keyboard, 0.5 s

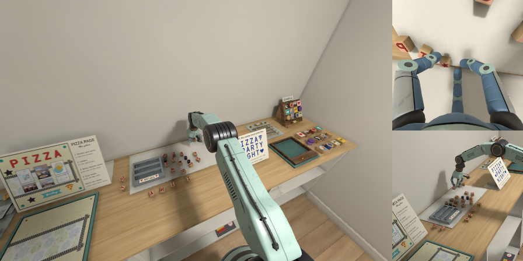R -31 669 737, -9 96 27, -100 -9 -3, 31, tips 0 -43 147, 11 7 146, -12 7 146. Base. Camera 736, 0 62 79, 100 0 0

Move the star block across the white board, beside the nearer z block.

> f3 w36 i8 q18 l3 x1
